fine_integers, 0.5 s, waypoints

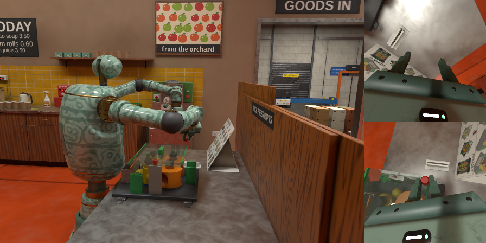R 470 -159 1077, 12 65 -75, 99 -17 1, 21. L 523 108 1102, 1 1 -100, 0 100 1, 72. Base. Camera -171 -1445 1418, 42 89 -17, 90 -43 2
46962,-15881,107696,-19705,-16701,-7476,2080,52300,10787,110183,58,31330,104,7168,0,0,0

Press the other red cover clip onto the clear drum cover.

38430,-9974,107472,-15579,-19685,-5932,42,52314,10776,110180,69,31322,99,7168,13,4,4
